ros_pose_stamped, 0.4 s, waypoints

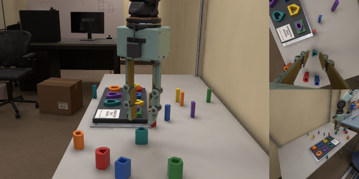R 644 5 92, 1 2 -100, 49 -87 -1, 49. Base. Camera 246 -591 378, 51 81 -29, 85 -53 1
pose: {position: {x: 0.6438, y: 0.0045, z: 0.0921}, orientation: {x: -0.967, y: -0.254, z: -0.009, w: 0.008}}
gripper: {position: 0.0492}
base: {forward: 0.0000, left: 0.0000, turn_left: 0.000}

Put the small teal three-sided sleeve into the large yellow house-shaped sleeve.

pose: {position: {x: 0.6396, y: -0.0037, z: 0.0828}, orientation: {x: -0.968, y: -0.251, z: -0.001, w: 0.000}}
